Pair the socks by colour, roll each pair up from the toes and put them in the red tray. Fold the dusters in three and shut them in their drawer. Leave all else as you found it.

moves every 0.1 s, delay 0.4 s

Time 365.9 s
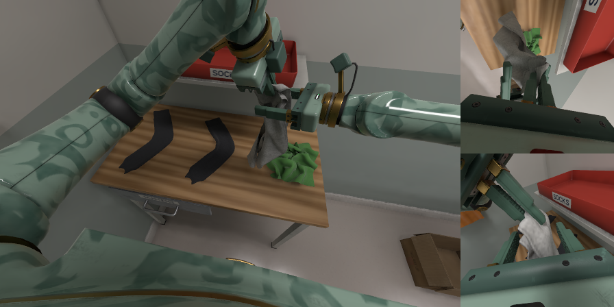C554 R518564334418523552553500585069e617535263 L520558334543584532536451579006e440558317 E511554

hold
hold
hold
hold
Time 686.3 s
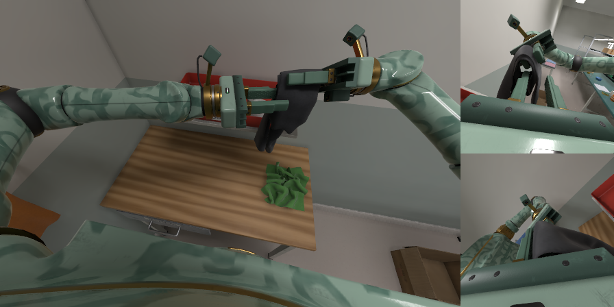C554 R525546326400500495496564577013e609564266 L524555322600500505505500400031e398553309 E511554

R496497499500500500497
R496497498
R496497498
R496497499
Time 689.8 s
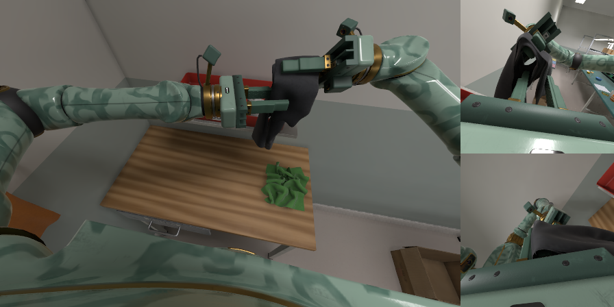C554 R521540326400500496498580560005e609560268 L524555322600500505505500400031e398553309 E511554

hold
hold
hold
hold
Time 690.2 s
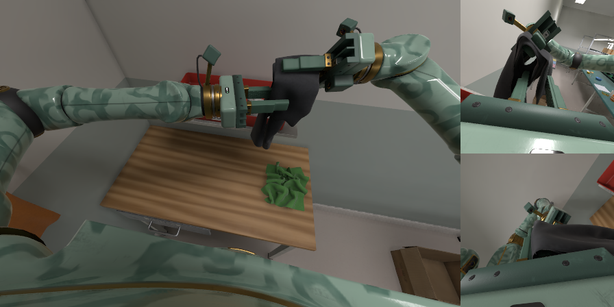C554 R521540326400500496498581559005e609560268 L524555322600500505505500400030e398553309 E511554

hold
R499498499499500501511
R499496498
R499496498
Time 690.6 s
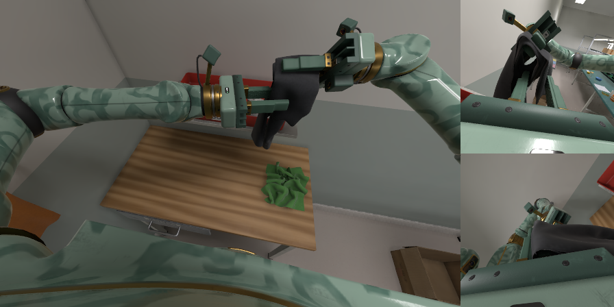C554 R521540326400500496498581559005e609560268 L524555322600500505505500400030e398553309 E511554

R500497498
hold
R500498499
R499498499
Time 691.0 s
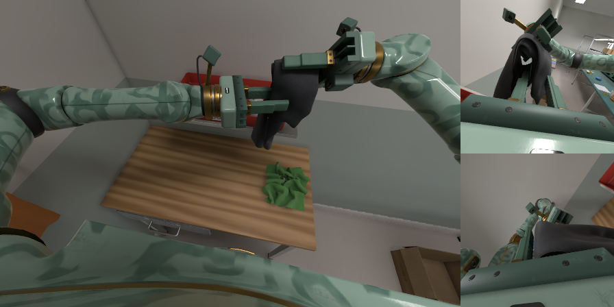C554 R521539326400500496497581559016e609560268 L524555322600500505505500400031e398553309 E511554

R499497499
R500496499
R500495499
R500496499
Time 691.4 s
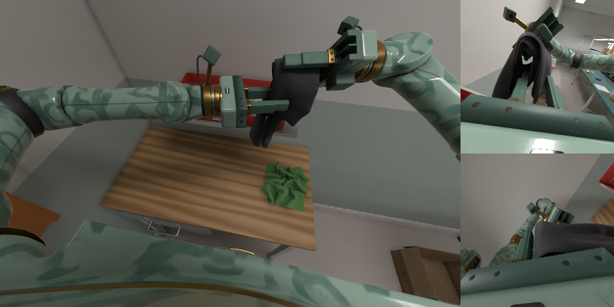C554 R521539325400500496497581559016e609560268 L524555322600500505505500400031e398553309 E511554

R499497500
R499498500
hold
hold
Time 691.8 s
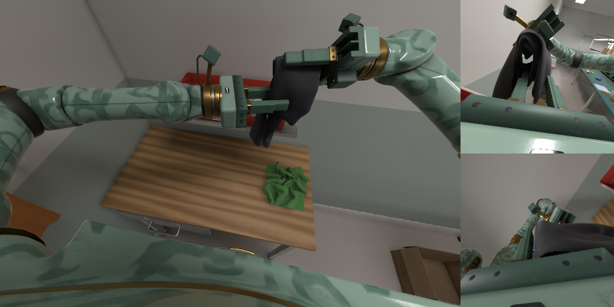C554 R521537325400500496497581559016e609559268 L524555322600500505505500400031e398553309 E511554

hold
hold
hold
hold
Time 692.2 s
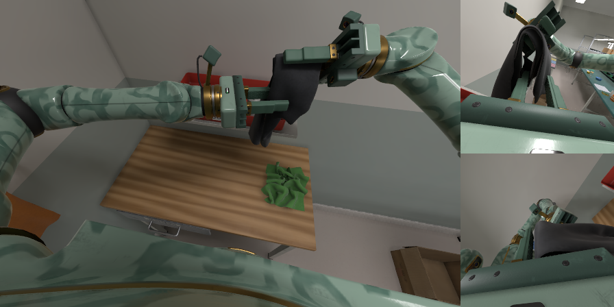C554 R521537325400500496497581559016e609559268 L524555322600500505505500400031e398553309 E511554

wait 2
R500502500500499500497
R500503501
R499503501
R498502501500500500497
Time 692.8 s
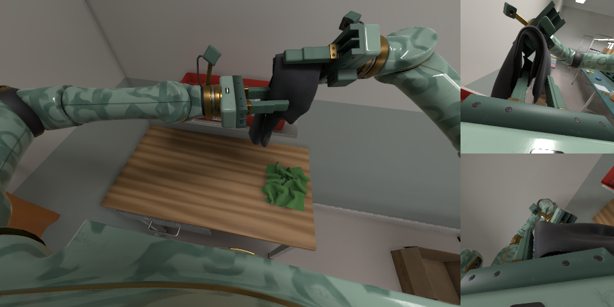C554 R521537325400500496497581559016e609559268 L524555322600500505505500400031e398553309 E511554

R497501500
R496500499500500500497
R496500499
R496500499500500500497
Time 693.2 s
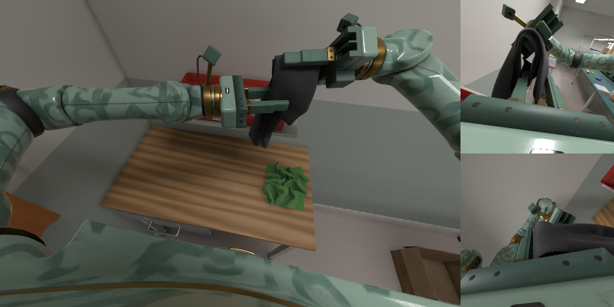C554 R521538326400499495497581558010e609559269 L524555322600500505505500400031e398553309 E511554

R496498499499500500500
R496497499497500500500 L500500499500500500497
R497495499494500499500
R497495499492500499500
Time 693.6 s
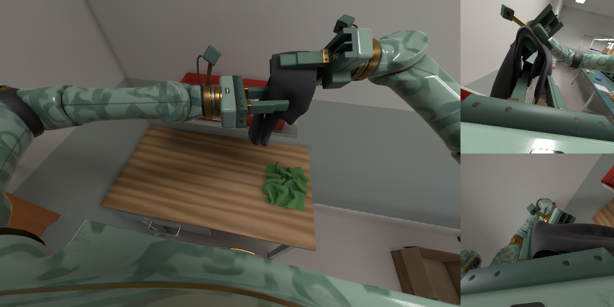C554 R519538326400499495497581558004e608560269 L524555322600500505505500400031e398553309 E511554

R498494500492500500507
R499494500492500500500
R499494500492500499500
R499494499492500499500 L500499499500500500497
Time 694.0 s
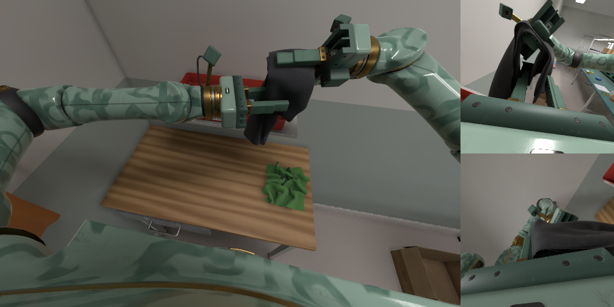C554 R518537326400500495497585552004e608558270 L524555322600500505505500400031e398553309 E511554

R500495499493500500500
R500496499495500500500 L500499500500500500497
L500500500
R500499500499500500500
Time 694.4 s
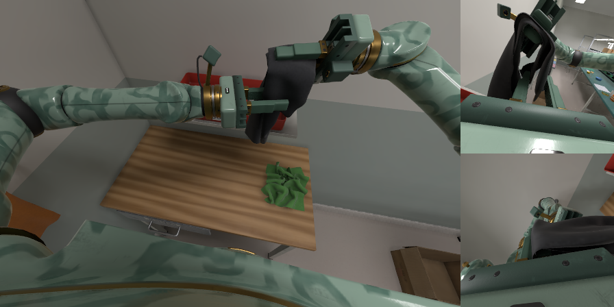C554 R517535326400500495498591542004e608557271 L524555322600500505505500400025e398553309 E511554

hold
hold
R500499499
hold
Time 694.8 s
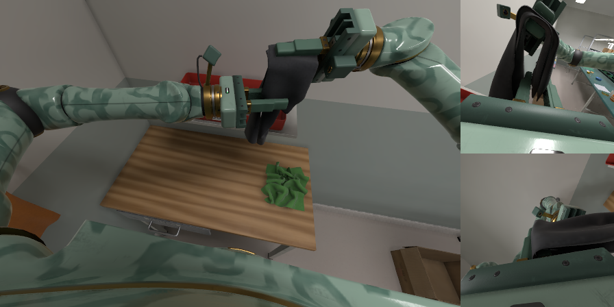C554 R517534326400499495497593537004e608556271 L524555322600500505505500400022e398553309 E511554

hold
hold
hold
hold
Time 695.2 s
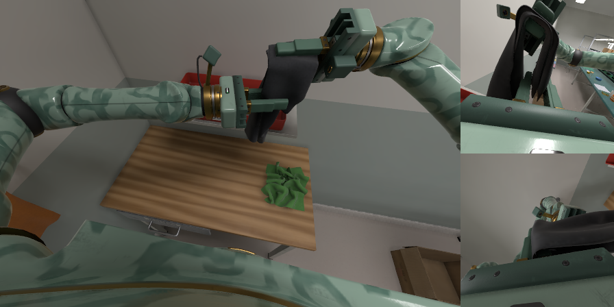C554 R517534326400499495497593537004e608556271 L524555322600500505505500400022e398553309 E511554

hold
hold
hold
hold
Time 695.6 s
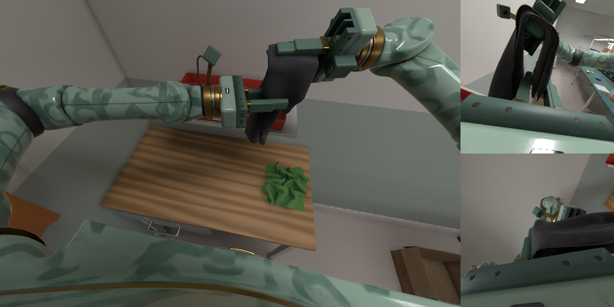C554 R517533326400499495497593537004e608556271 L524555322600500505505500400022e398553309 E511554

hold
hold
hold
hold
hold
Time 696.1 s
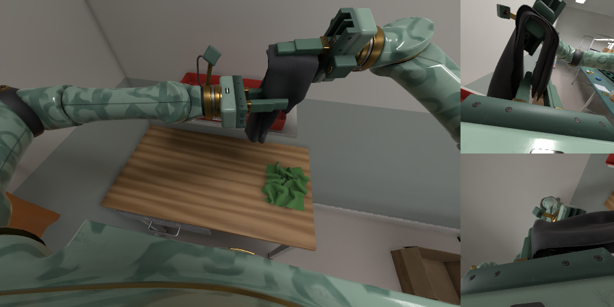C554 R517533326400499495497593537004e608556271 L524555322600500505505500400022e398553309 E511554

L500499499500500500497
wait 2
L500500500500500500497
hold
L500500499500500500497
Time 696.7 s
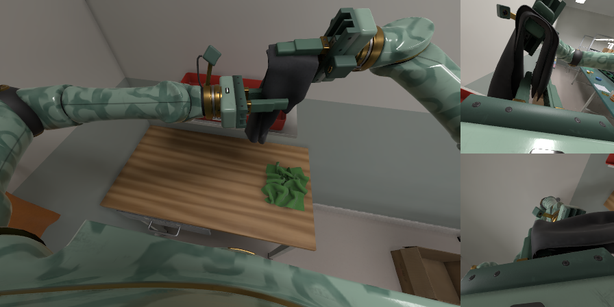C554 R517533326400499495497593537004e608556271 L524555322600500505505500400019e398552309 E511554

hold
L500499500500500500497
hold
L500500499500500500497
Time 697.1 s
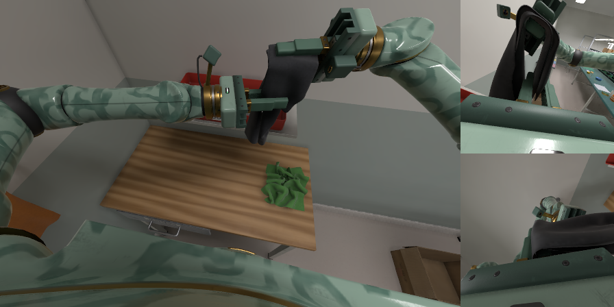C554 R517534326400499495497593537004e608556271 L524555322600500505505500400013e398552309 E511554

hold
hold
hold
hold
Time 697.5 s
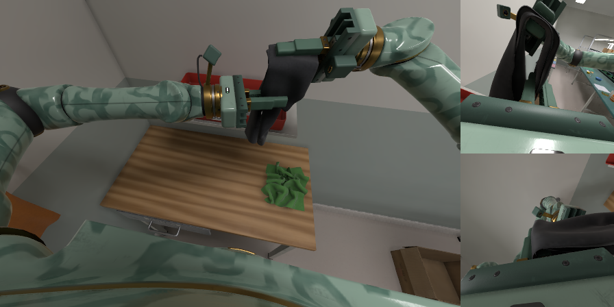C554 R517534326400499495497593537004e608556271 L525555322600500505505500400005e398552309 E511554

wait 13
R500500500498500499500
R499500500497500499500
R499501500496500500500
R499501501494500500500
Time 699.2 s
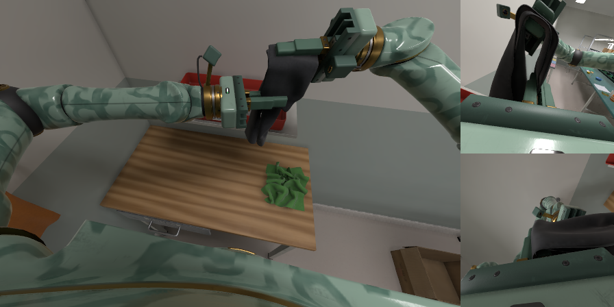C554 R517534326400499495497593537004e608556271 L525555322600500505505500400005e398552309 E511554

R500501501493501499500
R500501501492500499500
R500502501491500499500
R499502502490500499500
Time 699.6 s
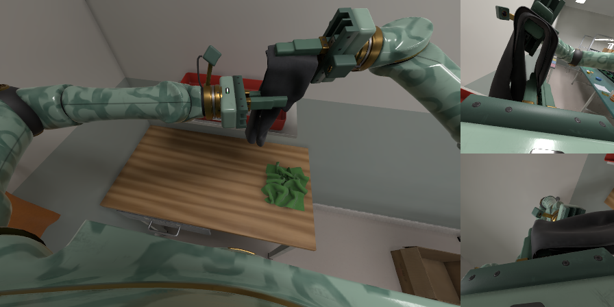C554 R517534326400499495498595531004e608556271 L525555322600500505505500400005e398552310 E511554

R499502502489500499500
R499502502488500499500e501495501
R499503502486501499500
R500503503485501499500
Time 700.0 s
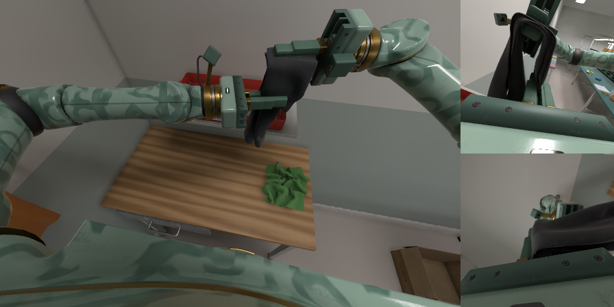C554 R517535327400500495499598519004e608555271 L525555322600500505505500400005e398552310 E511554

R500504503485500499500
R500504503484500498510
R499504503483500498503
R500504503483500499503
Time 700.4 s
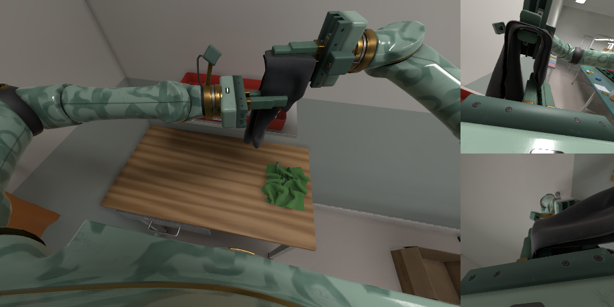C554 R517536329400500496500600499004e608553272 L525555322600500505505500400005e398552310 E511554

R500504503484500499500
R500504503484500498506
R500504504484500498500
R501506504483501499506
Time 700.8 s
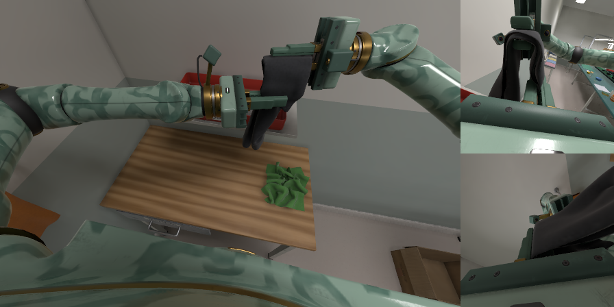C554 R517538330400500495501597475008e608552273 L525555322600500505505500400005e398552310 E511554

R508508505483501499500
R517510506484500499506
R526510506484500499500
R531509505483500499503
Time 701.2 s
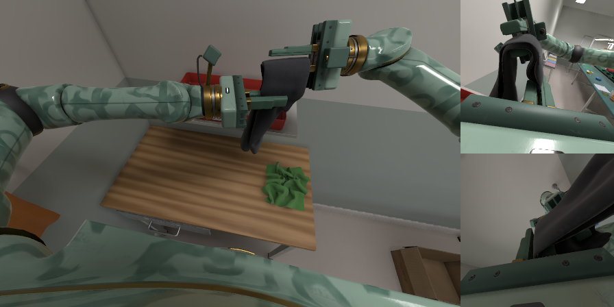C554 R517540332400500495502588452020e607551273 L524555322600500505505500400005e398552310 E511554

R536507503483500498500
R538504502484500498504
R539502500484500499500
R537502499484500498503
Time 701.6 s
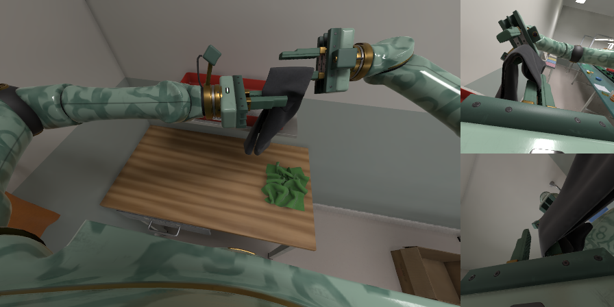C554 R527544334400500496503573432029e610551271 L525555322600500505505500400005e398552310 E511554

R526502499487501495500
R515503500491503492505
R507505500495504489500 L499499500
R505506500498506486504
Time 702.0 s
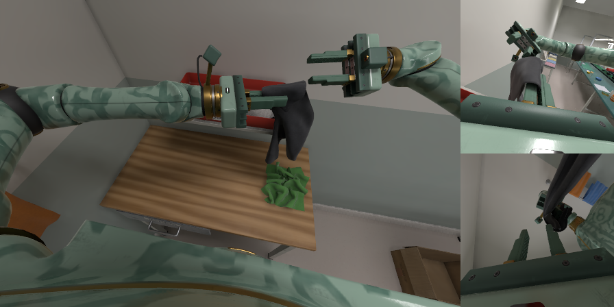C554 R543546334400500496503555417036e614548267 L524555322600500505505500400005e398552310 E511554

R505506500499506484500
R505506500499506484504
R505506500500506484500
R505506500500506484505
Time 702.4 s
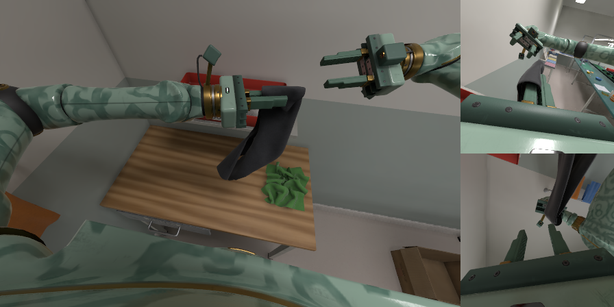C554 R548548334401515502505546411045e617543264 L524555322600500505505500400005e398552309 E511554

R505505499499506484500
R505505499499506484504e504480493
R504505499500506484500e503480495
R504505499500506484504e501482496
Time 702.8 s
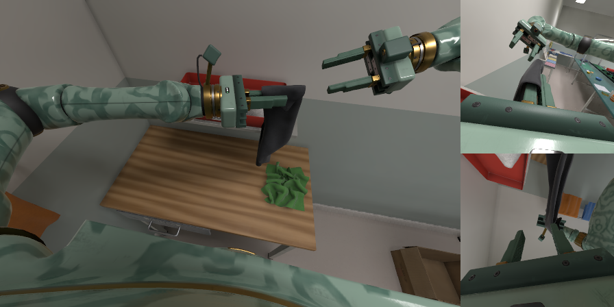C554 R550550335408537510508543410054e620536261 L524555322600500505505500400005e398552309 E511554

R505505498499506484500e500482497
R505505498499506484505
R505504498499506484500
R505504497499506484504
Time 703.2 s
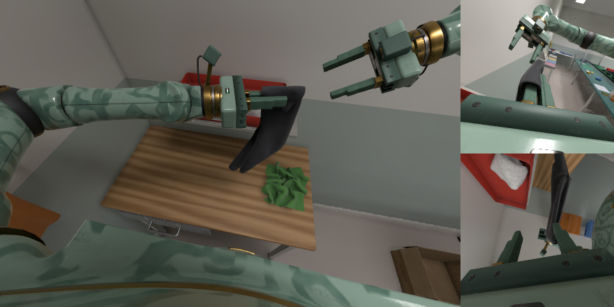C554 R551553334419557517509540409062e621529259 L524555322600500505505500400005e398553309 E511554

R504504496499506484500
R503504495499506484504
R504504495499506484500
R504503495500506484504
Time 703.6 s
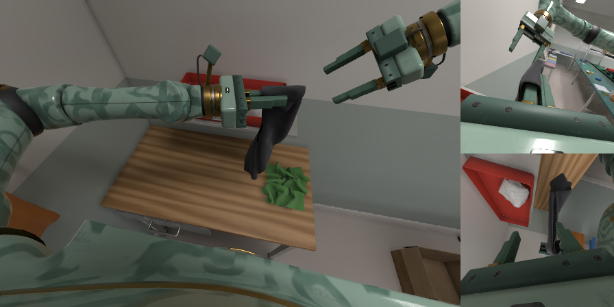C554 R553555333436574522509535407071e620521258 L524555322600500505505500400005e398552309 E511554

R504503495500506485500
R503502494499506486504
R503502494499505487500
R503502494499505487500
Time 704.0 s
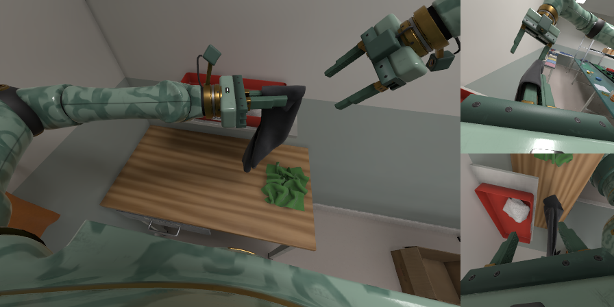C554 R555557332457586525508532406079e618514258 L524555322600500505505500400005e398552309 E511554

R502501494499504488500
R502501494500504490504
R502501494500503491500
R501501494499503492500
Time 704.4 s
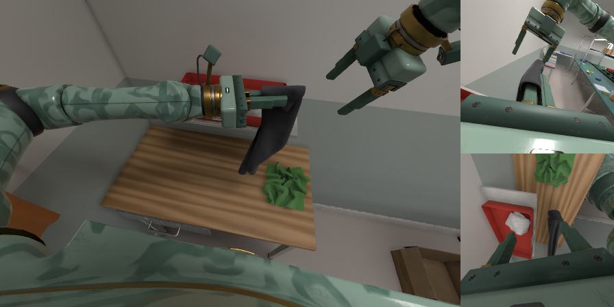C554 R556558329476593527506529404083e615508260 L524555322600500505505500400005e398552309 E511554

R501501495499503493500
R501500496500503494503
R501500496500502495500
R501500496500501496500
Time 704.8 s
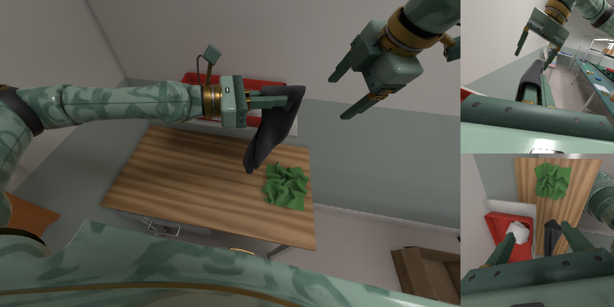C554 R557559327490596526505527404087e611503261 L524555322600500505505500400005e398552310 E511554

hold
hold
hold
hold
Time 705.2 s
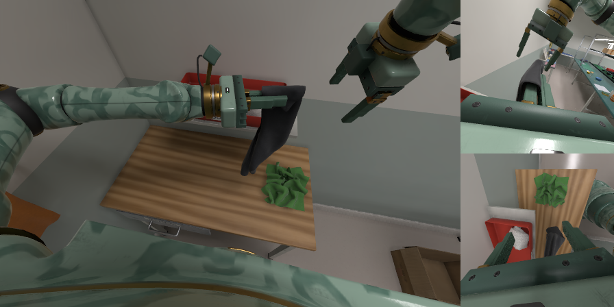C554 R557559325498596526504526404090e609501262 L524555322600500505505500400005e398552309 E511554

hold
hold
hold
hold
